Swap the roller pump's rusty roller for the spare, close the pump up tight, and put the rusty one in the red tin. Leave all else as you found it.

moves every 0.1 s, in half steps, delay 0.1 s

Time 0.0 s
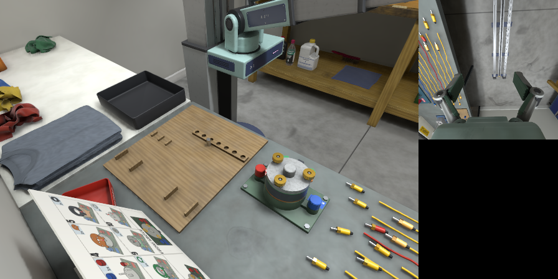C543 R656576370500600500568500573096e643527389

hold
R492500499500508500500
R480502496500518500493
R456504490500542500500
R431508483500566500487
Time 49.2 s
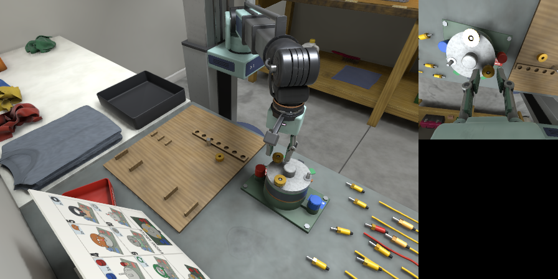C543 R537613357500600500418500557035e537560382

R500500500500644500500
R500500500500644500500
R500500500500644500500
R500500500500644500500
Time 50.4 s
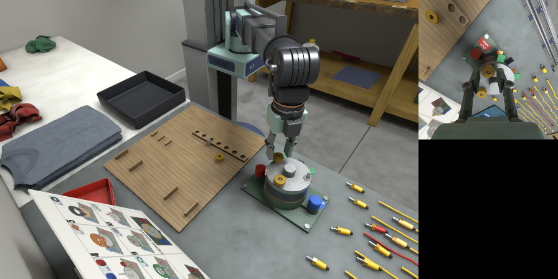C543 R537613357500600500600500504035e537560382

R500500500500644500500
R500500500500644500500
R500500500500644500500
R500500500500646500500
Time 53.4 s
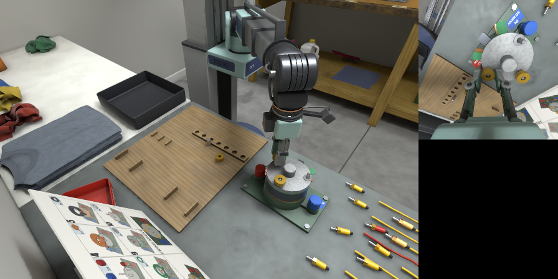C543 R537615357500600500522500402027e537563382

R500500500500354500500
R500500500500354500500
R500500500500354500500
R500500500500356500500
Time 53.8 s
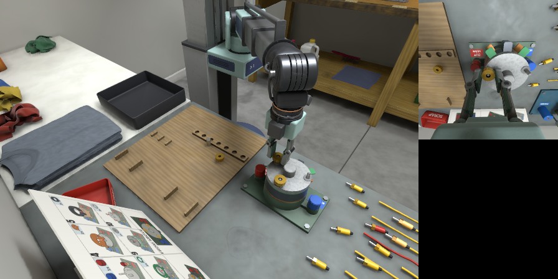C543 R537615357500600500581500442027e537563382

R500500500500356500500
R500500500500356500500
R500500500500354500500
R500500500500354500500
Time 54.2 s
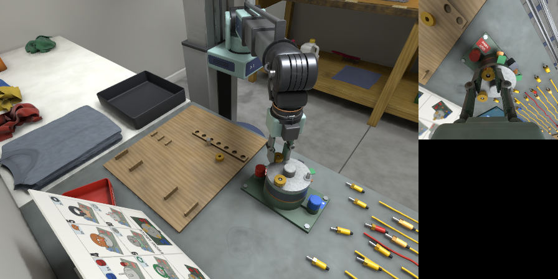C543 R537615357500600500598500521027e537563382

R500498500500354500500
R500498500500356500500
R500498500500356500500
R500498500500356500500
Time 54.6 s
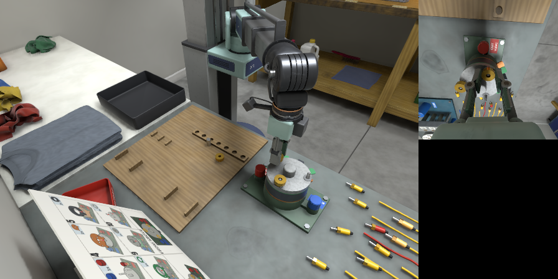C543 R537615357500600500550500587027e537563382

R500498500500354500500
R500498500500354500500
R500498500500354500500
R500498500500356500500
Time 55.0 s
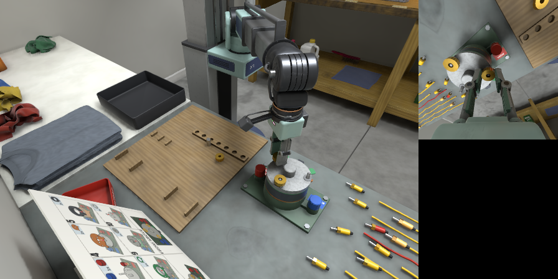C543 R537615357500600500469500595027e537563382

R500498500500356500500
R500498500500364500510
R500498500500402500508
R500500500500446500500
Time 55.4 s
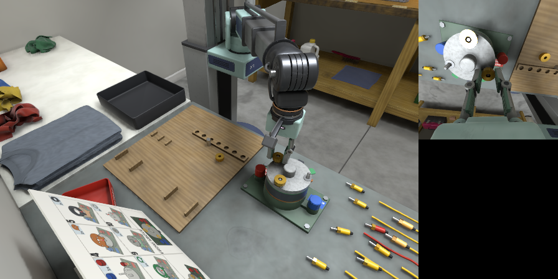C543 R537615357500600500409500542028e537562382

hold
R500500500
R500492500
R500484500500508500500
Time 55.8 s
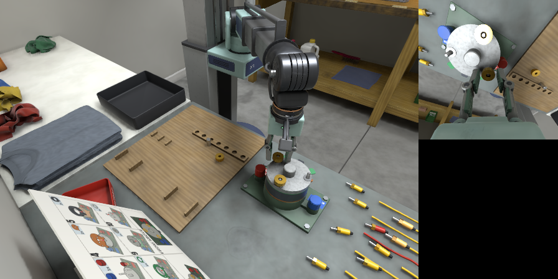C543 R537615357500600500402500519035e537562382

R500484500500546500500
R500488500500590500500
R500494500500626500500
R500498500500640500500
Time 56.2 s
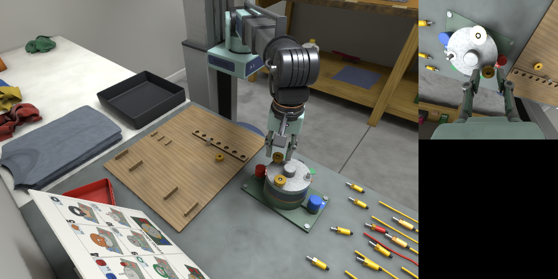C543 R537613357500600500408500539035e537560382

R500500500500644500500
R500500500500644500500
R500500500500644500500
R500500500500644500500
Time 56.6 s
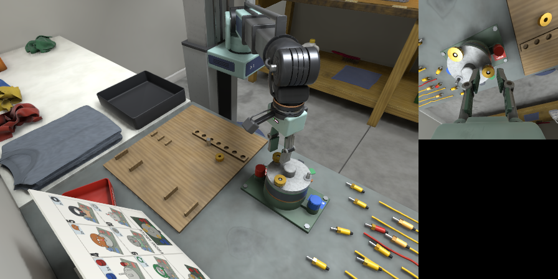C543 R537612357500600500466500594035e537560382

R500500500500644500500
R500500500500646500500
R500500500500646500500
R500500500500644500500
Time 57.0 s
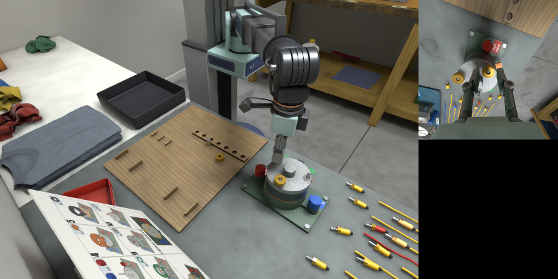C543 R537612357500600500546500589035e537560382

R500500500500644500500
R500500500500644500500
R500500500500646500500
R500500500500644500500
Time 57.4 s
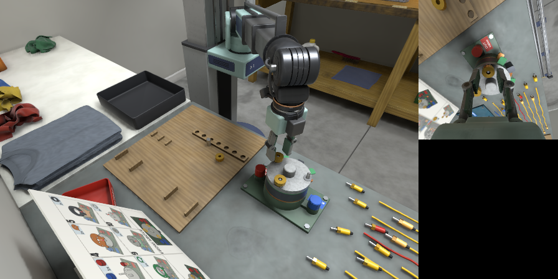C543 R537612357500600500597500525035e537560382

R500500500500644500500
R500500500500644500500
R500500500500646500500
R500500500500646500500
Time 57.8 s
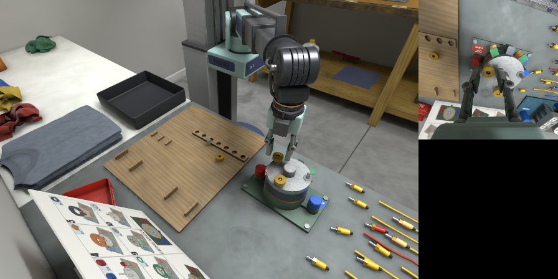C543 R537612357500600500584500445035e537560382

R500500500500644500500
R500500500500644500500
R500502500500644500500
R500504500500644500500
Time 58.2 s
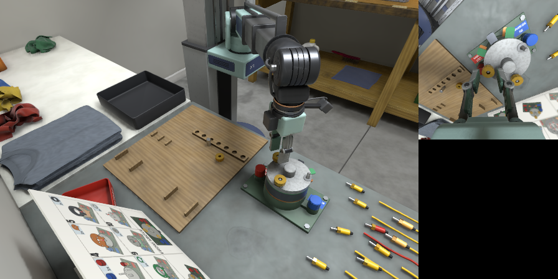C543 R537612357500600500516500401035e537560382

R500506500500644500500
R500508500500638500500
R500512500500600500500
R500514500
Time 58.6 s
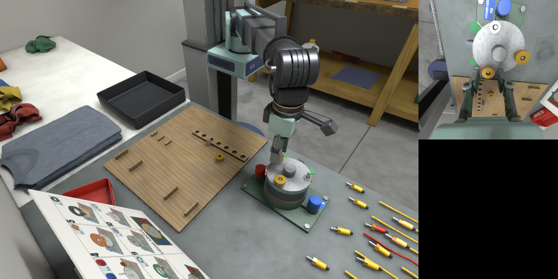C543 R537613357500600500438500422035e537561382

R500512500
hold
hold
R500500500500500500483
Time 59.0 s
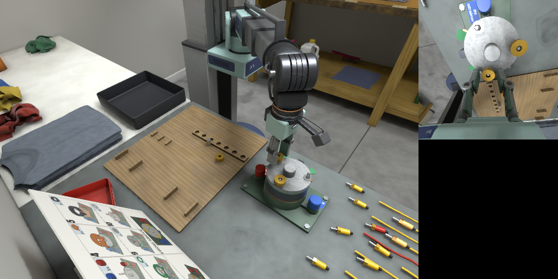C543 R537615357500600500421500438035e537563382

hold
hold
hold
hold
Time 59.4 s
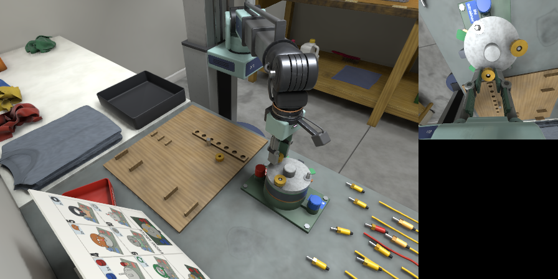C543 R537615357500600500421500438027e537563382

hold
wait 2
R500500500500454500500
R500500500500408500500
R500500500500370500500
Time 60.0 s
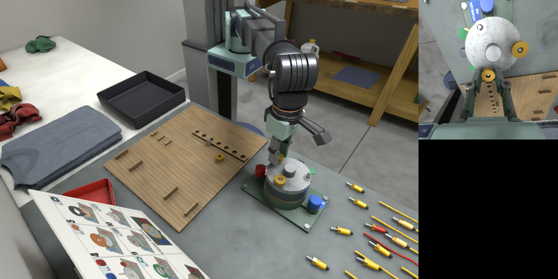C543 R537615357500600500429500430027e537563382

R500500500500360500500
R500500500500356500500
R500500500500356500500
R500500500500354500500
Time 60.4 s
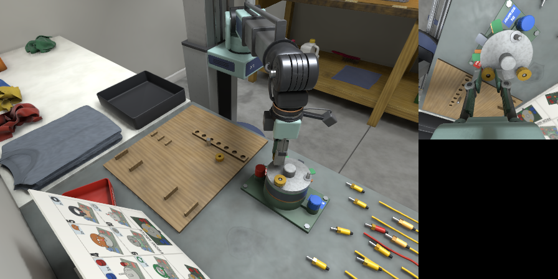C543 R537615357500600500511500401027e537563382

R500500500500354500500
R500500500500354500500
R500500500501356498500
R500500500501356498500
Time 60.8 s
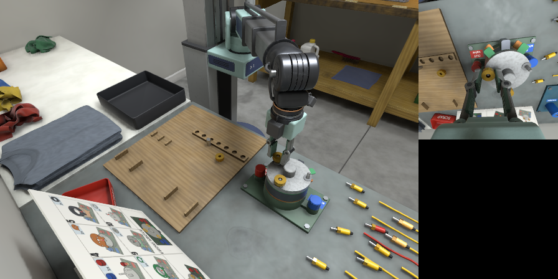C543 R537615357500600500575500434027e537563382

R500500500501356498500
R500500500500354500500
R500500500500354500500
R500500500500356500500
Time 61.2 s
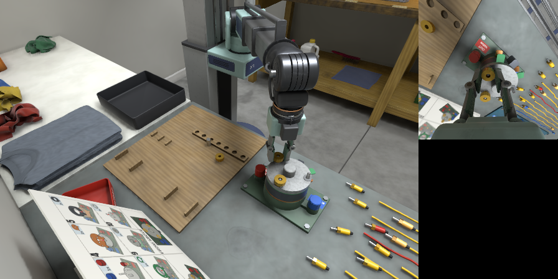C543 R537615357500600500599500511027e537562382

R500500500501356498500
R500500500501356498500
R500500500501354498500
R500500500500354500500
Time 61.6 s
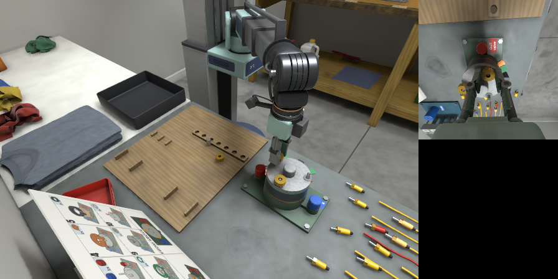C543 R537615357500600500559500581027e537562382

R500500500500354500500
R500500500500356500500
R500500500500356500500
R500500500500356500500
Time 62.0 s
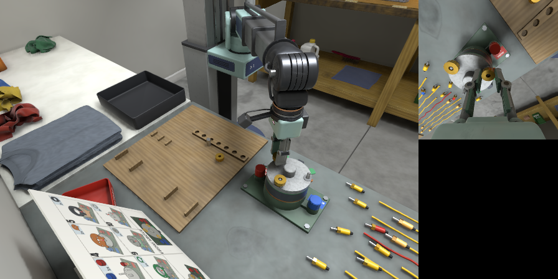C543 R537615357500600500479500598027e537562382

R500500500500356500500
R500500500500354500500
R500500500500362500510
R500500500500400500508
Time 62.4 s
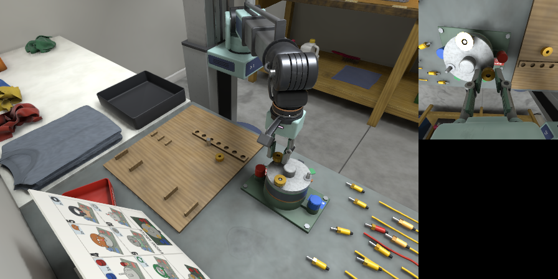C543 R537615357500600500414500550027e537562382

hold
hold
R500498500
R500492500
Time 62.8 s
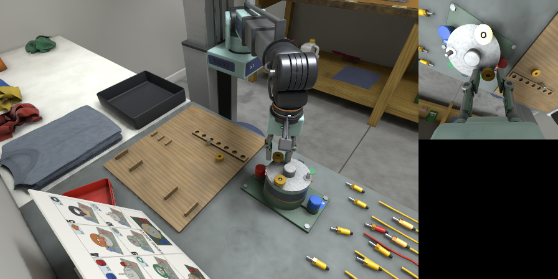C543 R537615357500600500402500519035e537562382

R500484500500508500500
R500484500500546500500
R500488500500590500500
R500496500502626501500
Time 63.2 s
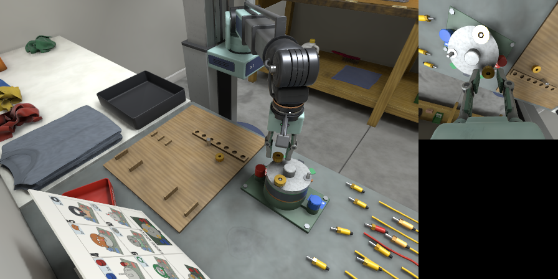C543 R537613357500600500405500532035e537561382

R500498500502640501500
R500500500500644500500
R500500500500644500500
R500500500500644500500
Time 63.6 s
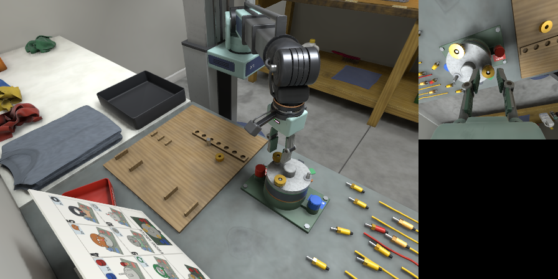C543 R537612357500600500456500590035e537560382

R500500500500644500500
R500500500500644500500
R500500500500646500500
R500500500500646500500
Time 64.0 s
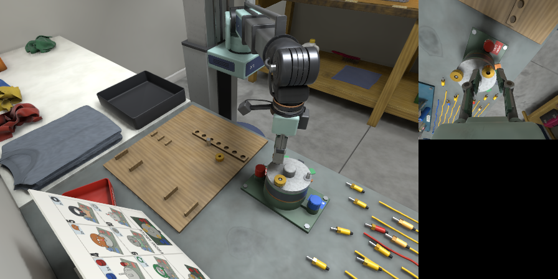C543 R537612357500600500537500593035e537560382

R500500500500644500500
R500500500500644500500
R500500500500644500500
R500500500500646500500
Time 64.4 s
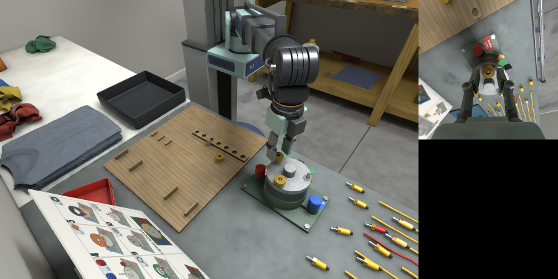C543 R537612357500600500594500535035e537560382

R500500500500644500500
R500500500500644500500
R500500500500644500500
R500500500500646500500
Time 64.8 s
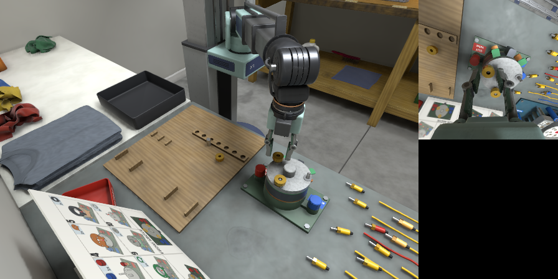C543 R537612357500600500589500454035e537560382

R500500500500646500500
R500500500500644500500
R500500500500644500500
R500502500500644500500
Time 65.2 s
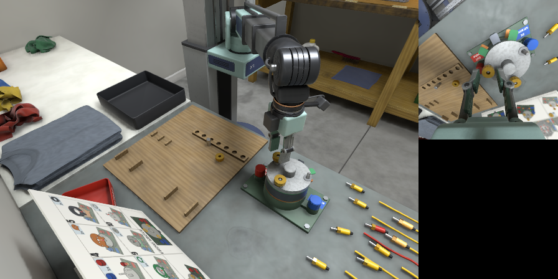C543 R537612357500600500526500403035e537560382

R500504500500644500500
R500506500500644500500
R500506500500638500500
R500510500500600500500
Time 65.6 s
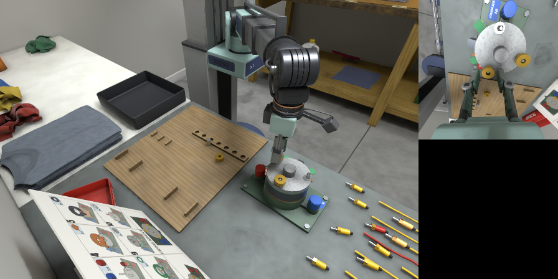C543 R537613357500600500446500416035e537560382

R500514500
hold
hold
hold
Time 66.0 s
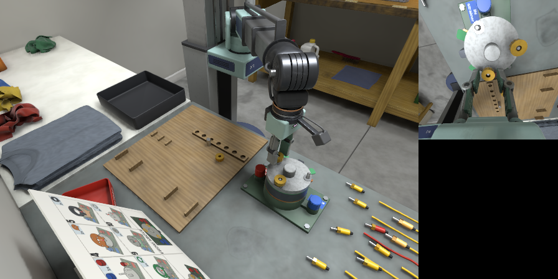C543 R537615357500600500421500438035e537562382

R500500500500500500483
hold
hold
hold
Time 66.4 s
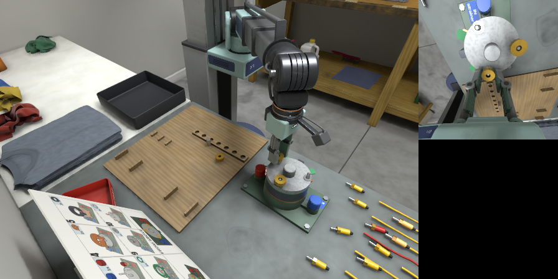C543 R537615357500600500421500438027e537562382

hold
hold
R500500500500454500500
R500500500500408500500
R500500500500370500500
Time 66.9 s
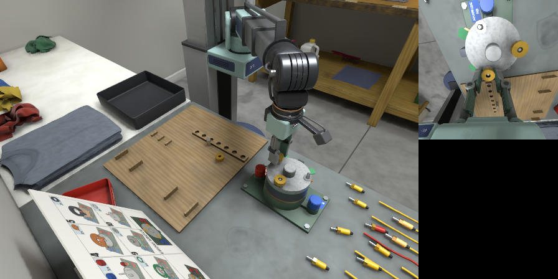C543 R537615357500600500435500424026e537562382

R500500500500360500500
R500500500500356500500
R500500500500356500500
R500500500500354500500
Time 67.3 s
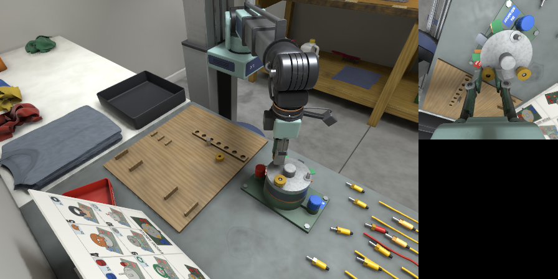C543 R537615357500600500501500400026e537562382

R500500500500354500500
R500500500500354500500
R500500500500356500500
R500500500500356500500
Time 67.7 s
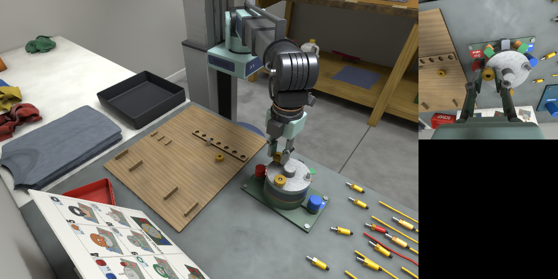C543 R537615357500600500575500434026e537562382

R500500500500356500500
R500500500500356500500
R500500500502356501500
R500500500502354501500
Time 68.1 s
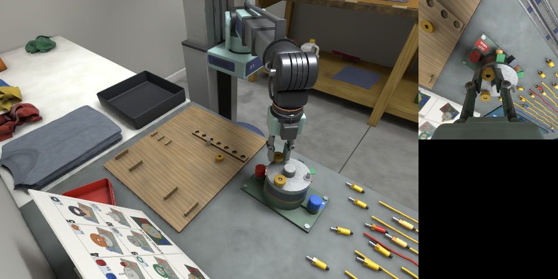C543 R537615357500600500599500511026e537562382

R500500500500354500500
R500500500500354500500
R500500500500356500500
R500500500500356500500
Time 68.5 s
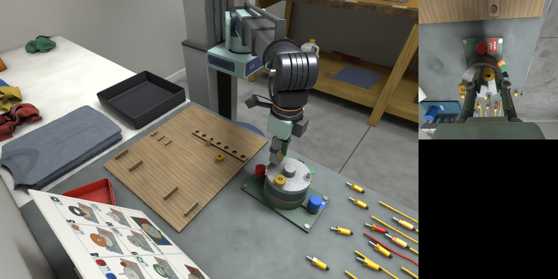C543 R537615357500600500559500581026e537562382

R500500500500356500500
R500500500500356500500
R500500500500354500500
R500500500500354500500
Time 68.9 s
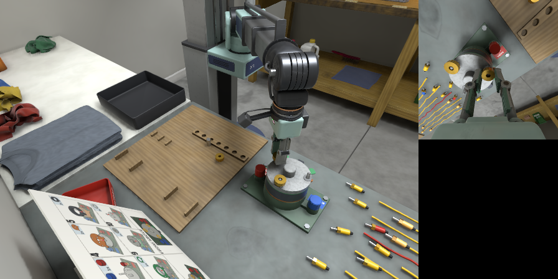C543 R537615357500600500470500595026e537562382

R500500500500354500500
R500500500500356500500
R500500500500364500510
R500500500500402500509
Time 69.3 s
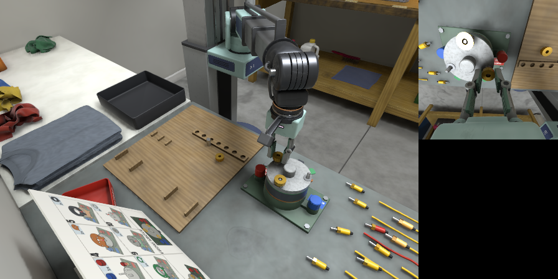C543 R537615357500600500414500551026e537562382

R500500500500446500500
hold
R500498500
R500494500
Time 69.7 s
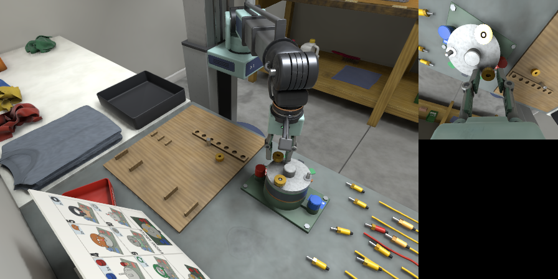C543 R537615357500600500402500520035e537562382

R500488500500508500500
R500486500500546500500
R500488500500592500500
R500494500500626500500
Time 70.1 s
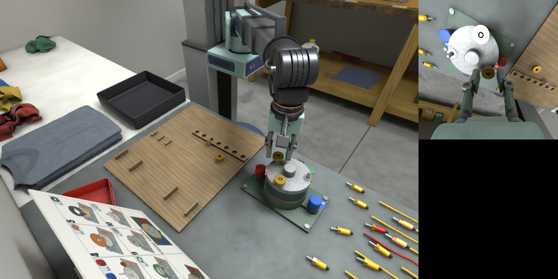C543 R537613357500600500405500532035e537561382

R500498500500640500500
R500500500500644500500
R500500500500644500500
R500500500500644500500
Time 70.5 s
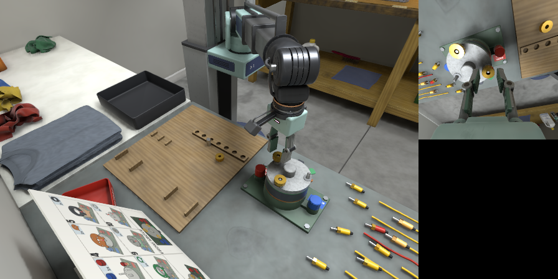C543 R537612357500600500456500590035e537560382

R500500500500644500500
R500500500500644500500
R500500500500644500500
R500502500500644500500
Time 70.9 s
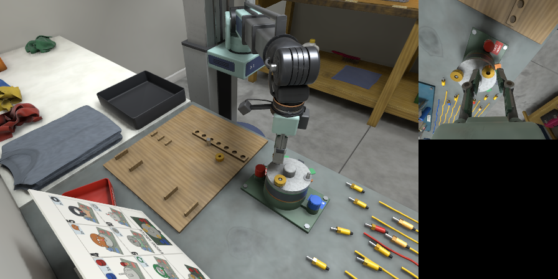C543 R537612357500600500546500589035e537560382

R500502500500646500500
R500500500500646500500
R500500500500646500500
R500500500500644500500
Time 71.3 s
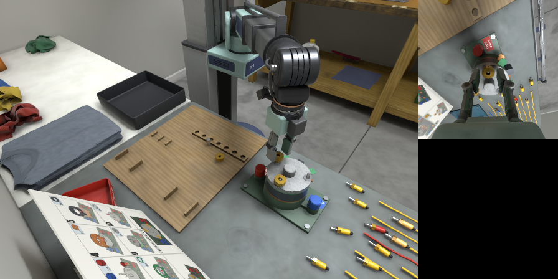C543 R537612357500600500594500535035e537560382

R500500500500644500500
R500500500500644500500
R500500500500644500500
R500500500500644500500
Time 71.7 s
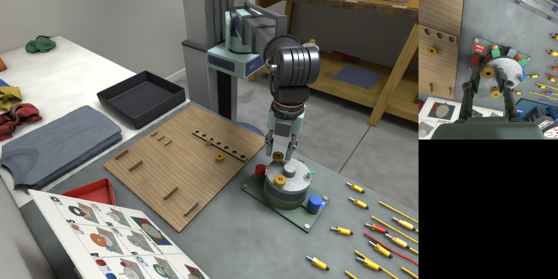C543 R537612357500600500589500454035e537560382

R500500500500644500500
R500500500500646500500
R500500500500646500500
R500502500500644500500
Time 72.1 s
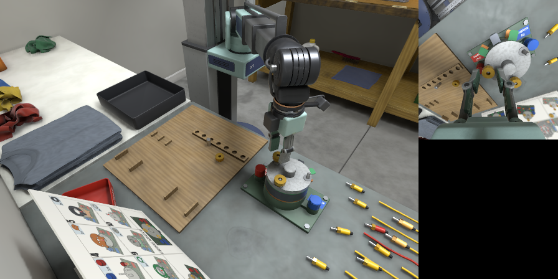C543 R537612357500600500525500403035e537560382

R500504500500644500500
R500506500500644500500
R500506500500638500500
R500508500500598500500
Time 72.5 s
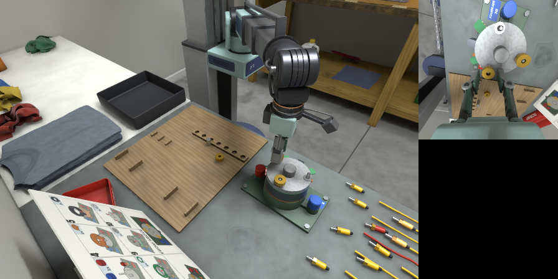C543 R537613357500600501438501422035e537561382

R500510500499554502500
R500510500
hold
hold
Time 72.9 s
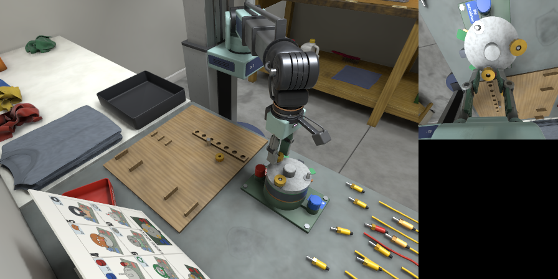C543 R537615357500600500421500439035e537562382

R500500500500500500483
hold
hold
hold
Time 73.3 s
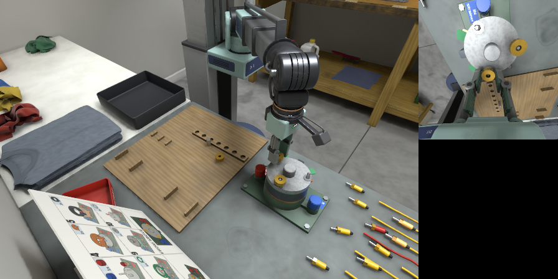C543 R537615357500600500421500439027e537562382

hold
hold
R500500500500456500500
R500498500501410498500
R500498500501376498500
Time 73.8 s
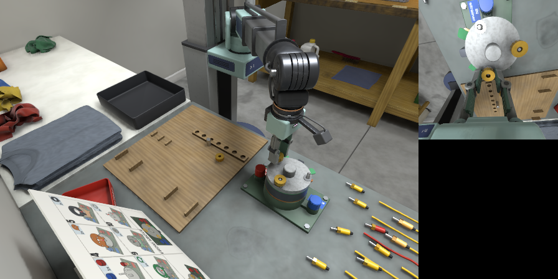C543 R537615357500600500428500430027e537562382

R500498500501366498500
R500498500500364500500
R500498500500362500500
R500498500500362500500
